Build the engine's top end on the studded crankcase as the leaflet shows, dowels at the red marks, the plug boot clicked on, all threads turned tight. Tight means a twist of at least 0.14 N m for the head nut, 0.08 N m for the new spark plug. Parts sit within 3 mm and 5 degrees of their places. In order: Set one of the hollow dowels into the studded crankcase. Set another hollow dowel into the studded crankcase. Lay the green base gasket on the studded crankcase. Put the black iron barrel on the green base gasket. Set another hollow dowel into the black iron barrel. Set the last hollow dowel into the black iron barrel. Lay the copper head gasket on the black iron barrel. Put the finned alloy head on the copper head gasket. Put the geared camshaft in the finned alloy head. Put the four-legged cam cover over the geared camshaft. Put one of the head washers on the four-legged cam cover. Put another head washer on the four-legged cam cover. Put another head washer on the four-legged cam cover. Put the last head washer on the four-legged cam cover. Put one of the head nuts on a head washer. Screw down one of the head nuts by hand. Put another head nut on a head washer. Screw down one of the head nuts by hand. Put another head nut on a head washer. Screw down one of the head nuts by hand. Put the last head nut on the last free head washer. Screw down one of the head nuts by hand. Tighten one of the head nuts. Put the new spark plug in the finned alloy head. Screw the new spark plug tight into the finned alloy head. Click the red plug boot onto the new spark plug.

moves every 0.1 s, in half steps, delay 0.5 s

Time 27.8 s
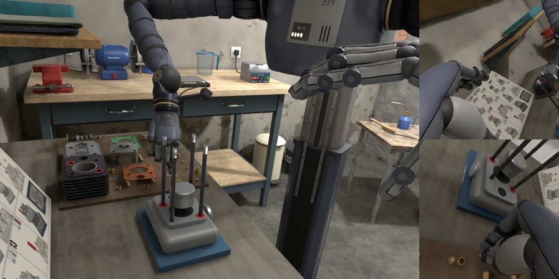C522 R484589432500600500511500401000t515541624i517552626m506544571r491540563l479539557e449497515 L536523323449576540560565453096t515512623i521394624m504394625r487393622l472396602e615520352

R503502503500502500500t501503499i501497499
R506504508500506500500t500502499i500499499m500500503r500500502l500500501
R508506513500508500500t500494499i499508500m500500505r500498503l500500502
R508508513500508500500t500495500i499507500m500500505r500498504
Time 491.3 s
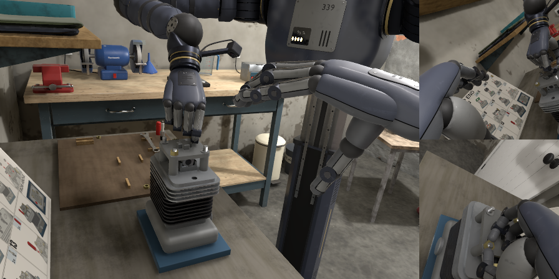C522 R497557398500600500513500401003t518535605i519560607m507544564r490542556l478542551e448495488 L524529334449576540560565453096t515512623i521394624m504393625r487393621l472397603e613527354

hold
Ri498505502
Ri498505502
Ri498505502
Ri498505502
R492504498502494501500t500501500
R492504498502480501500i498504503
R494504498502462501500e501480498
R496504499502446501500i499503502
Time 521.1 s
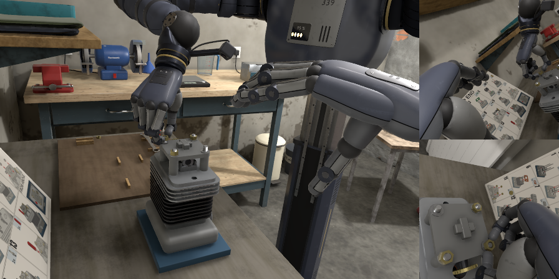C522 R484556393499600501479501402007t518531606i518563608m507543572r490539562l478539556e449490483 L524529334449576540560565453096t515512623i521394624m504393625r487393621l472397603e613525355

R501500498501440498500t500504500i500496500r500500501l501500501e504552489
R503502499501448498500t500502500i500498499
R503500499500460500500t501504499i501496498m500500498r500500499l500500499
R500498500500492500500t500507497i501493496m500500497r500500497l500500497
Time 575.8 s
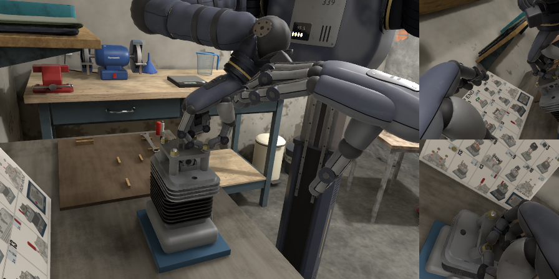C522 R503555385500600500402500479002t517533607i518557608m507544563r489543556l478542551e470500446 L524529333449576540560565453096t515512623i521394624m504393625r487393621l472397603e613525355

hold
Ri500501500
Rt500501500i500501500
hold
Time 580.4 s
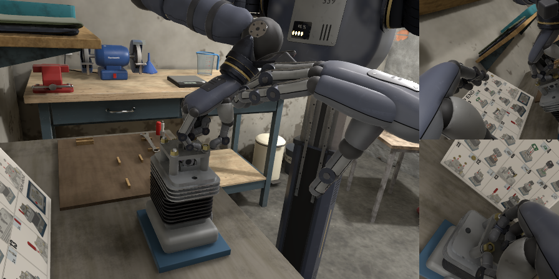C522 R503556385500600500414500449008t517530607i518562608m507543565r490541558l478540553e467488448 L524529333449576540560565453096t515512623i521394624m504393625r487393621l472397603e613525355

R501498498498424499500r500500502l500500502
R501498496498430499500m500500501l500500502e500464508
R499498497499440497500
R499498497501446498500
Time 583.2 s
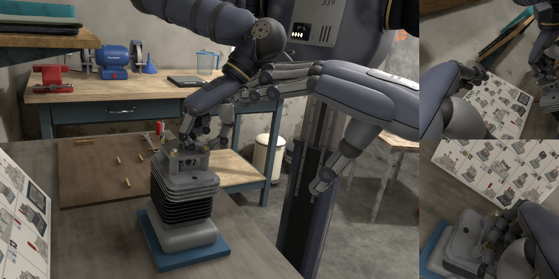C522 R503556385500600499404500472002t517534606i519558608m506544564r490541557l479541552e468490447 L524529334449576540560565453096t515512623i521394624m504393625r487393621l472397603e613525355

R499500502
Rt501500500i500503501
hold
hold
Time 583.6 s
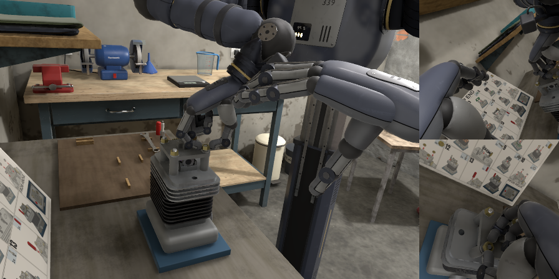C522 R503556385500600499401500488005t517532606i519560607m506543565r491540558l478540552e471493443 L524529333449576540560565453096t515512623i521394624m504393625r487393621l472397603e613525355

R500500500500484500500i499500500m500500510r499500508l500499508
R500500500500464500500r499502506e479482519
R497500501500438500500m500501507r499502505l500501505
R498500499500414500500m500501502r500500502l501501501e452470554
R499500502501398498500r500499501
R499498502501390498500r500499501e446474579
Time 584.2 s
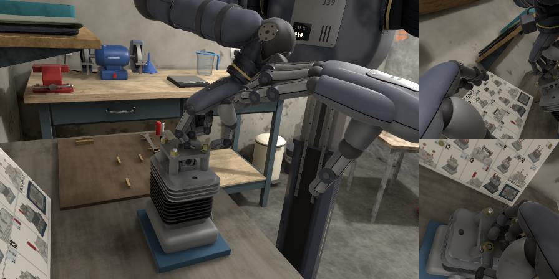C522 R503556386500600500401500488008t518530606i519564608m506543565r491540558l478540552e471493443 L524529333449576540560565453096t515512623i521394624m504393625r487393621l472397603e613525355

R498498499498386499500e452472581
R499498497498390499500
R499498497499408497500
R501500498499426497500e493462523
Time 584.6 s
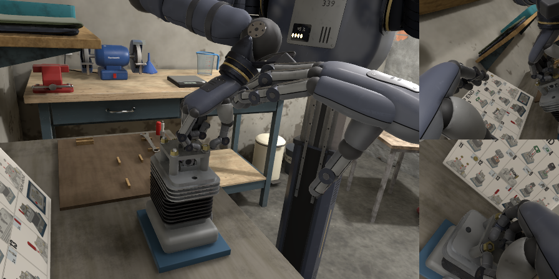C522 R503556385500600500411500454009t518530606i518564608m506543574r490541564l478539559e465488450 L524529333449576540560565453096t515512623i521394624m504393625r487393621l472397603e613525355

R501500498499436497500
R501498496501440498500
R499498496501446498500
R499498496498450499500e494526505
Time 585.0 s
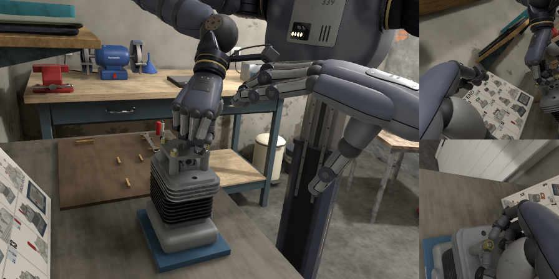C522 R503556385499600501483501402009t518530606i518564608m506544574r490540566l479539559e455482466 L523529334449576540560565453096t515512623i521394624m504393625r487393621l472397603e613525355

R499500497498450499500e488566511
R497500501500452500500t499505501i500495500e491574510 Le500506500
R500498500500456500500
Rt499504500i500495500
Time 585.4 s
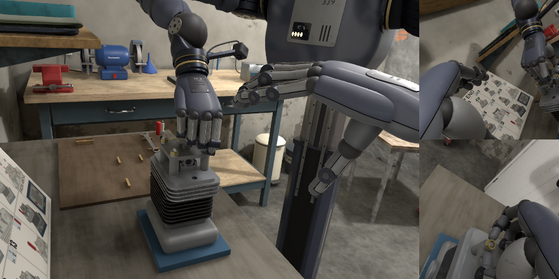C522 R503557385500600501533501406009t518530606i518564608m506544574r490540566l479539559e455474468 L524529333449576540560565453096t515512623i521394624m504393625r487393621l472397603e613525355

R502502501500510500500i500500499
R499504502500534500500t500501500e498462506
R497502503500544500500t501499499i501496498e505438497
R499500502500548500500t501502498i501493498m500500497r500500497l500500498
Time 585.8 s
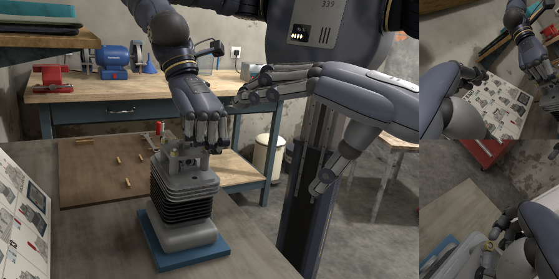C522 R503556385500600500565500424007t518531606i518563608m506544574r490540566l479539559e453484470 L524529334449576540560565453096t515512623i521394624m504393625r487393621l472397603e613526355

R499500502500550500500e514442488
R499500504500552500500t500503498i501493497m500500497r500500497l501500497
R500500506500554500500t500504498m500500497r500500497
R500500506500558500500t500505498i501493496m500500497l501500498
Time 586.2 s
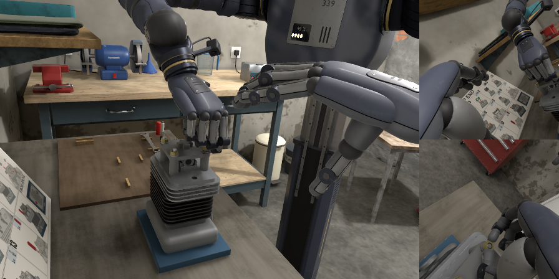C522 R503556384500600500564500423003t517535606i518561608m506544574r490540566l479539559e453483470 L524529333449576540560565453096t515512623i521394624m504393625r487393621l472397603e613525355

R499500504497560501500t501505498i502492496m500500497r500500497l500500498
R499500504499574502500m500500497l500500498
R501500504499596502500m500500497r500501497l500500498e521530452
R503500503499610502500m500500497l500501498
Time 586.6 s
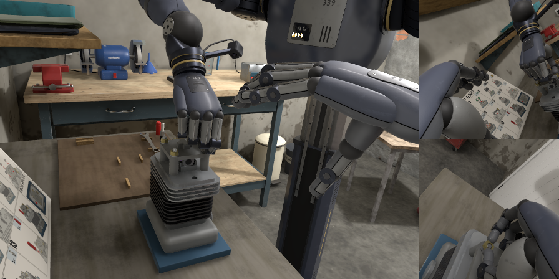C522 R503556385500600501531501405002t518534605i518559608m506544571r490540563l479539557e456472468 L524529333449576540560565453096t515512623i521394624m504393625r487393621l472397603e613525355

R503500503499614502500i500493496m500500497r500501498l500501498e551524417
R502500501502610501500m500501498
R502500501502602501500t500504498i500495497
R500498500501582503500t500502499i501498499e545528449
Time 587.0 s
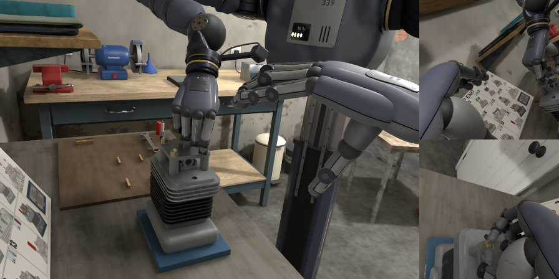C522 R502556385501600500484501401001t518535605i519559608m506544567r490540560l479540554e455479466 L523529333449576540560565453096t515512623i521394624m504393625r487393621l472397603e613525355

R500498500501556503500t500499500i501500500m500499501r500500501l500500501
R498500499502520501500t500498500i500502500
R498500499502484501500t500497500i500503500
R497500501500450500500t501497501i500503500e476480524
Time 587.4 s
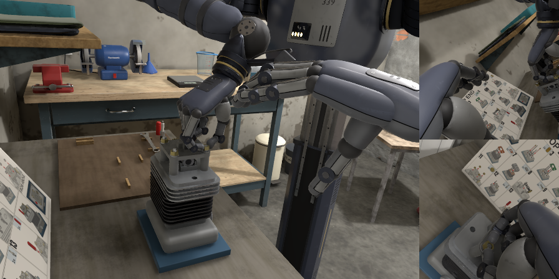C522 R503556386501600500417501445001t518534605i518558607m506544564r490541557l479541552e465484450 L524529333449576540560565453096t515512623i521394624m504393625r487393621l472397603e613525355

R497500501500424500500t501498500
R499498502500406500500i500502500m500500501e449470562
R499498502500396500500i499501500m500500505r500500503l500500502
R500500500500390500500i499501500m500500506r500499504l500500503e451476577
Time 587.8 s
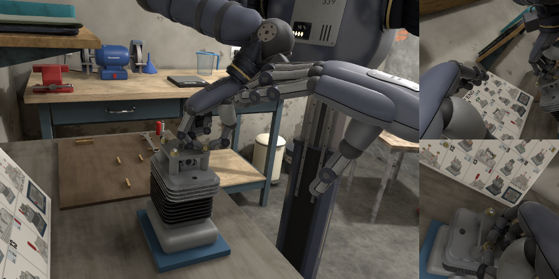C522 R503556385500600500401500483003t517533606i519559608m506544564r491541558l478541552e471489443 L524529333449576540560565453096t515512623i521394624m504393625r487393621l472397603e613525355

R498500499501390498500t499500501m500500506l500499503
R498498499501402498500m500500505r500499503l500500503e471472558
R501500498499416497500l500500502
R503500497499426497500m500500502r500500502l500500502e503448509
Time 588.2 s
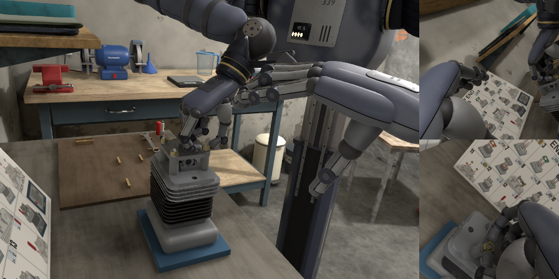C522 R503556385500600500423500437007t518530606i519562608m506543565r491541558l478541553e464484452 L524529333449576540560565453096t515512623i521394624m504393625r487393621l472397603e613525355

R501498498499436497500r499501503l501499502
R499496496498448499500l501499502
R499498496498456499500e497510501
R499498497500458500500e480562517
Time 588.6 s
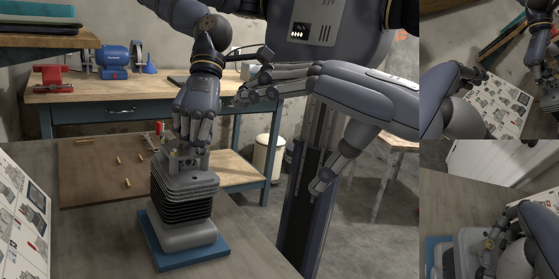C522 R503557386499600501490501400008t517530606i518563608m507543572r491540562l478540556e455478466 L523529334449576540560565453096t515512623i521394624m504393625r487393621l472397603e613525355

R498500499500456500500t500505500i500495500
R497500501501458498500
R502500501500472500500
R502502501500502500500t500498500i501498499
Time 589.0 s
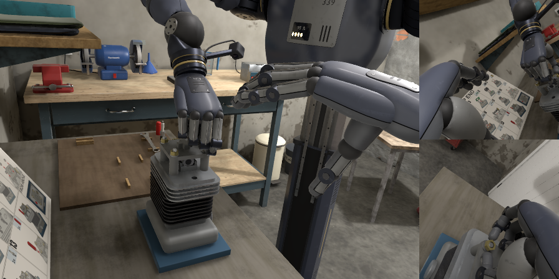C522 R503556385500600500538500408008t517530607i518563608m507543574r490540566l479539559e457468466 L524529333449576540560565453096t515512623i521394624m504393625r487393621l472397603e613525355

R500502500500528500500t500500498i501496497m500500499r500500499l500500499
R497502501500542500500t501504497i501494496m500500497r500500497l500500497e511440491
R499502504500548500500l501500497e511448493
R498500506500548500500m500500497r500500497e504480499
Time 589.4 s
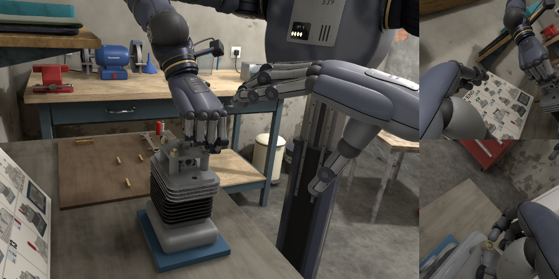C522 R503556385500600500565500424004t518533607i518561609m507543574r490540566l479539560e454481469 L523529334449576540560565453096t515512623i521394624m504393625r487393621l472397603e613525355

R500500506500552500500t500504498i501493497m500500497r500500497l501501498
R499500504499560502500t500505498m500500497l500500498
R499498504499566502500m500500497r500500497l500500498
R499498504497574501500t501506498i502491496m500500497r500501497l500500498
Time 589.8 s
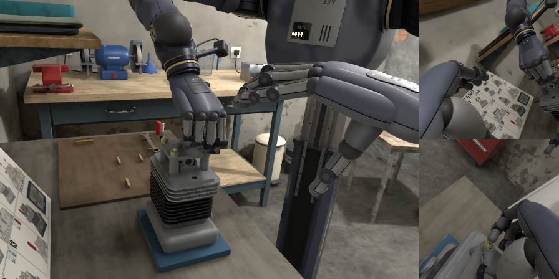C522 R503556384500600501553500415002t518534605i518559607m507543572r490540565l479539558e455475468 L524529333449576540560565453096t515512623i521394624m504393625r487393621l472397603e613525355

R501500504499590502500m500500497l500501498e517532459
R501500503500604500500m500500497r500501497l500501498
R501500503500610500500m500501498r500501498l500501498e547526423
R501500503499608502500r500501498
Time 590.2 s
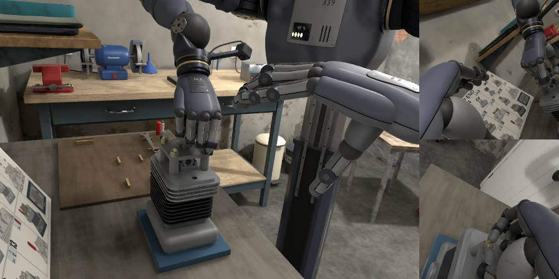C522 R503557385500600501522501402001t518535605i518559607m507543569r490540562l479540556e455474468 L524529333449576540560565453096t515512623i521394624m504393625r487393621l472397603e613525355

R502500501501602503500t500506498i501493496m500501499r500501499l500501499e554528429
R502500501502590501500t500504499i500495498
R500500500501568503500t500501500i500499500
R499500502501544503500t501500500i500501500m500499501r500499501l500499501
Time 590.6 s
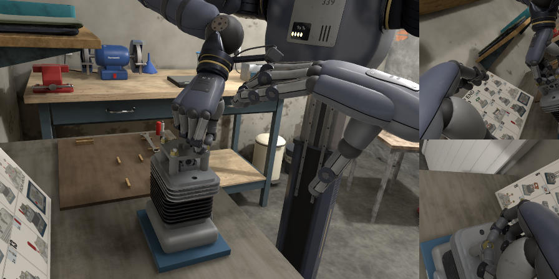C522 R503556385501600500452501412001t518535605i519558608m507543565r490541558l478541553e458482460 L523529333449576540560565453096t515512623i521394624m504393625r487393621l472397603e613525355

R499500502502520501500t501498500i500503500
Rt501496501i500504500
Rt501496500i500504500
hold
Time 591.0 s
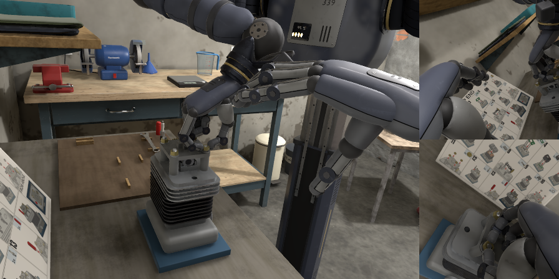C522 R503556386501600499408501461002t517534606i519558608m507544563r490542556l478542551e468488446 L524529333449576540560565453096t515512623i521394624m504393625r487393621l472397603e613525355

Rt500500499i500503500
hold
hold
R497500501500484500500t500501500e491486508
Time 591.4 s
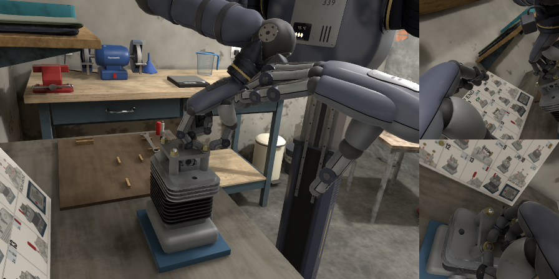C522 R503556386500600500401500488005t518532606i519560608m507544564r490541557l478541552e472490443 L524529333449576540560565453096t515512623i521394624m504393625r487393621l472397603e613525355

R497500501500464500500
R498500499499438497500i499501500
R498500499499414497500i499500500m500500505r500500503l500500502e454472553
R500498500500398500500m500500506l501500503
R500498500500390500500t499500500m500500506l501499503
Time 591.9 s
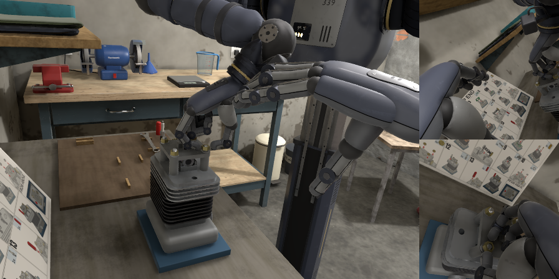C522 R503556386500600500401500486008t518530606i519563607m507544564r490541557l478541552e472490443 L524529333449576540560565453096t515512623i521394624m504393625r487393621l472397603e613525355

R500500500499388497500m500500505r500501504l500500502e452476581
R498498499499390497500r500500504l501498503
R498496499498408499500m500500503e479470548
R499496497498428499500r500500502l501499503
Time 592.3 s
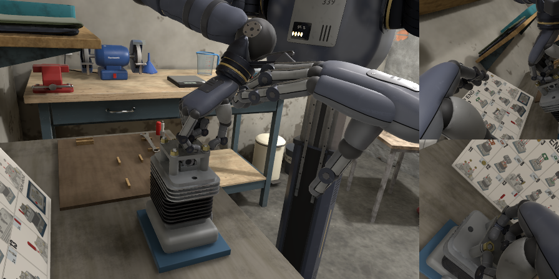C522 R503557385500600500421500438008t518531606i518564608m507543567r490541559l478541553e465485450 L524529333449576540560565453096t515512623i521394624m504393625r487393621l472397603e613525355

R503500499499436497500r500500502e505452504
R501500496499442497500
R499496496499450497500r500499501
R499498496500454500500e495518503
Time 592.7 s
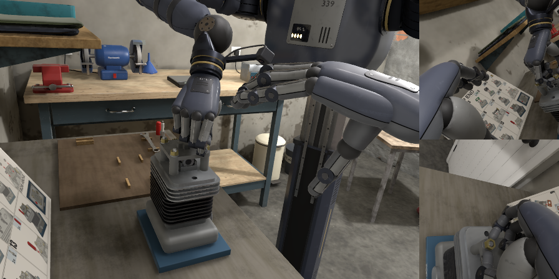C522 R503557386500600501482501402007t517531606i518564608m507543573r490541563l478540556e456480465 L523529334449576540560565453096t515512623i521394624m504393625r487393621l472397603e613526355

R499500497500454500500e480568517
R499500502500454500500t500504500i500496500e483580516
R499500502498456499500i500495500
R501500498498464499500i500495500
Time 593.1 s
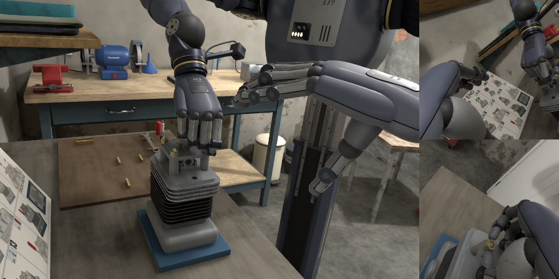C522 R503557385500600500536500407008t517531606i518564608m507543574r490541566l479539559e456470467 L524529333449576540560565453096t515512623i521394624m504393625r487393621l472397603e613525355

R501502498500494500500t500499500i500499499
R500504500502524501500t500501499i501497498m500500498r500500498l500501499
R497504503502540501500t500505498i501495497m500500497r500500497l500500497e505444497
R497502503500546500500t501506497i501494497m500500497
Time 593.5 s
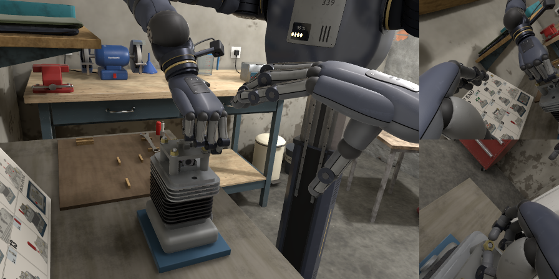C522 R503556385500600500565500424005t518533606i518562608m507543574r490540566l479539559e454480469 L523529334449576540560565453096t515512623i521394624m504393625r487393621l472397603e613525355

R499502504500548500500t501506498i501492497m500500497r500500497l501500497e508456496
R499502504500550500500t500507498m500500497r500500497e501486503
R501502504500554500500m500500497l501501498
R501502504500558500500m500500497r500500497l500500498
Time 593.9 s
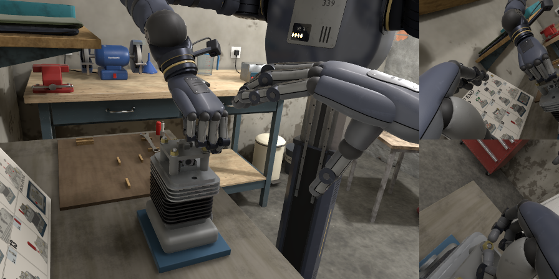C522 R503556384500600500563500423002t518534605i518560607m507543573r490540565l479539559e454482469 L524529333449576540560565453096t515512623i521394624m504393625r487393621l472397603e613525355

R499502504500560500500t501506497m500500497l500500498
R499502504499570502500m500500497r499500497l500500498
R501504503499590502500
R501502503500606500500m500501498r500501498l500501499e532528437
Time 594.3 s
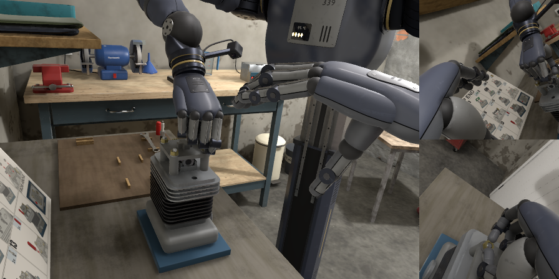C522 R503556385500600501531501405001t518536605i518560608m507543569r491540561l479539555e455473468 L524529333449576540560565453096t515512623i521394624m504393625r487393621l472397603e613525355

R501502503500612500500
R502502501501612503500
R502502501501606503500m500501499r499502499l500501499e554528427
R500502500502590501500t500504498i501496498r500501500
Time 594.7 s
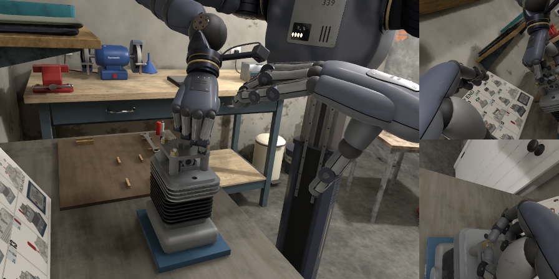C522 R503556385500600500490500400000t518536605i518560608m507543566r490540559l479540553e455479467 L524529334449576540560565453096t515512623i521394624m504393625r487393621l472397603e613525355

R498502499502566501500t500501500i500499500m500499500r500499500l500499500
R498502499502536501500t501499500i500502500m500499501l500499501
R498502499502498501500t501498501i500503500
R497502501500464500500t501497501i500504500e484486516
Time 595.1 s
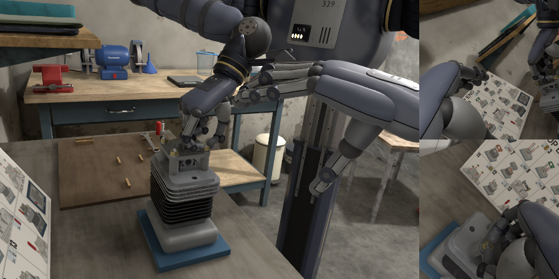C522 R503556386501600499415500447002t518535605i518559608m507544564r491541557l479541552e463486452 L524529334449576540560565453096t515512623i521394624m504393625r487393621l472397603e613526355

R497500501500434500500i499503500
R497500501500412500500t500499500e454472555
R498500499500398500500t500500499m500500501r500500501l501500501e450470566
R500498500500392500500t499500499m500500504r500500502
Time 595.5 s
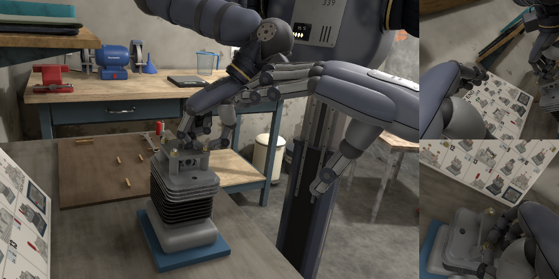C522 R503556385500600500401500483003t518534606i518560608m507544564r490540557l478540552e471490444 L524529333449576540560565453096t515512623i521394624m504393625r487393621l472397603e613525355

R500498500498390499500l500500502e455472576
R498498499499396497500m500500504r500500502l500499504
R500498500499410497500t500499501m500499505r500501504
R501500498499422497500m499500505r500501504l501499504e499456516
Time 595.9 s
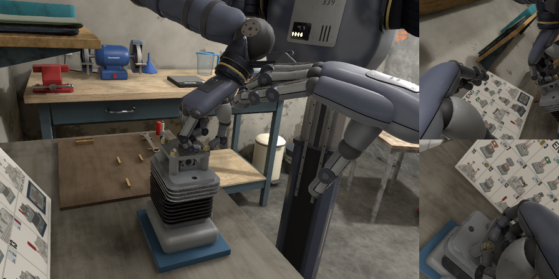C522 R503557386500600501424500435007t519531606i518563608m507544564r490540557l478540552e464486451 L524529334449576540560565453096t515512623i521394624m504393625r487393621l472397603e613525355

R501498496499430497500r500500504
R501496496498442499500m500500502
R499496496498452499500r500500502l500500501
R499498497500456500500e489536507
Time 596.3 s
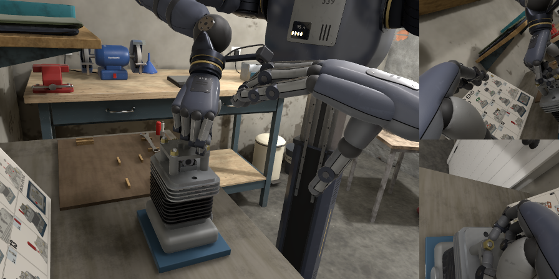C522 R503557386500600501492501400007t518531606i518563608m507544569r490540560l478539555e455480465 L523529334449576540560565453096t515512623i521394624m504393625r487393621l472397603e613525355

R499500497500456500500t500505500i501495500m500500501r499500502l500500501
R497502501501456498500
R500500500498466499500r500500501
R500502500500496500500i500500499
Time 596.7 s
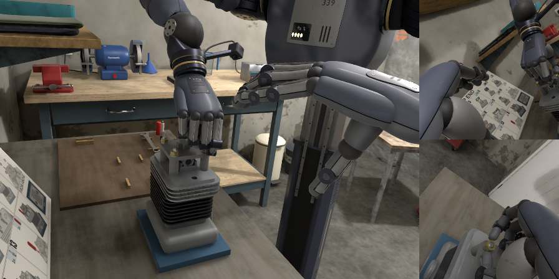C522 R503557385500600500539500408008t518530606i518564608m506543573r491540564l479539558e456470467 L524529333449576540560565453096t515512623i521394624m504393625r487393621l472397603e613525355

R498504499500524500500t498499499i500497498
R498504499499540502500t499502498i501494497m500500497r500500498l500501498e511442491
R499502504500546500500t500505496i501491496r500500497l501500497e511448493
R499500504500548500500t501506497m500500497l501500497e504476499
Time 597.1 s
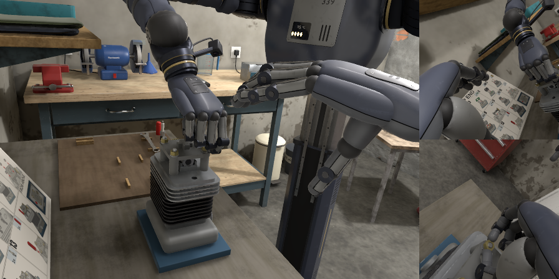C522 R503556385501600500566500425003t519534607i518561609m506543574r490540566l479539559e454480469 L523529334449576540560565453096t515512623i521394624m504393625r487393621l472397603e613525355

R498500506500550500500t501507497i502491496m500500497r500500497l501500497
R498500506500558500500m500500497r500500497
R499500504500566500500m500500497l500500498
R499500504500572500500m500500497r500500497l500500498
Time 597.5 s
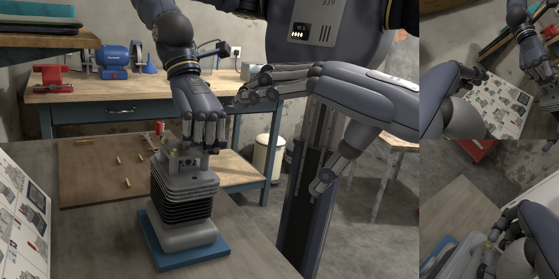C522 R503557384499600500551500414002t518534606i518559607m507543573r490540565l479539558e455475468 L524529333449576540560565453096t515512623i521394624m504393625r487393621l472397603e613525355

R501500504499586502500m500500497l500500498e513536466
R501500503499602502500m500500497r500501497l500501498e529530442
R501500503500610500500e545524424
R501500503500610500500t501505498m500501498l500501499
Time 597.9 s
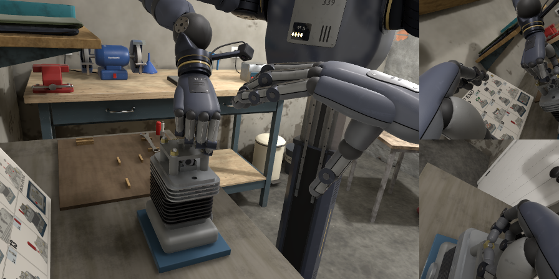C522 R503557385500600501512501401000t518536605i519559608m507543569r490540561l479539555e455474468 L524529333449576540560565453096t515512623i521394624m504393625r487393621l472397603e613525355

R502500501499604502500i501493496m500501498r499501498l500501499e552526426
R500500500501594503500t500504499i500495498m500501499r499501499
R500500500502570501500t500502499i500499499m500499501r500500501
R500500500502548501500t500500499i500501500r501499501l500499501
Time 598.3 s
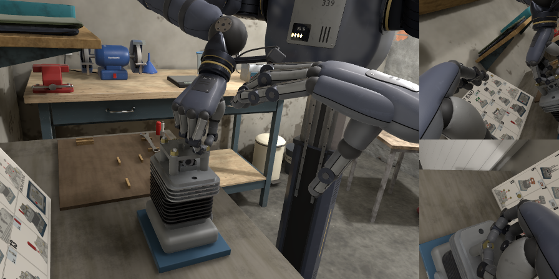C522 R503557385501600500447500415001t518535605i519558608m507543565r491541558l479540552e458482461 L524529334449576540560565453096t515512623i521394624m504393625r487393621l472397603e613526355

R497500501502526501500t500498500i500503500
Rt500497500i500503500
Rt501496500i500504500
Ri500504500
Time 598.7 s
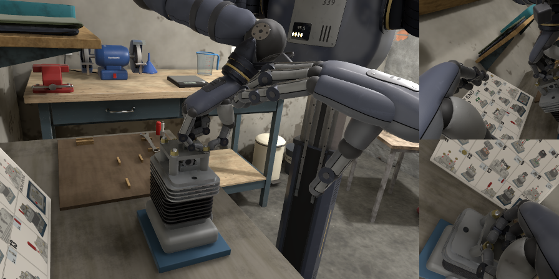C522 R503557386500600499406500466002t518534606i519558608m507544563r490542557l478541551e468487446 L524529334449576540560565453096t515512623i521394624m504393625r487393621l472397603e613525355

Ri500504501
Rt500501500i499504501
Ri499504501
hold
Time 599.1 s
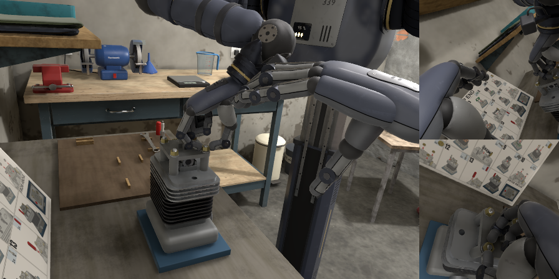C522 R503556385500600499401500488005t518532606i519560607m507543565r491541558l478540552e472490443 L524529333449576540560565453096t515512623i521394624m504393625r487393621l472397603e613525355

hold
R499502504501484498500
R499502504501462498500i500501501e482480517
R497502501500436500500i500500501
R497498501500414500500i500499500m500500503r500500502l501500502
R499498502501400498500m500500506l501499504e447470567
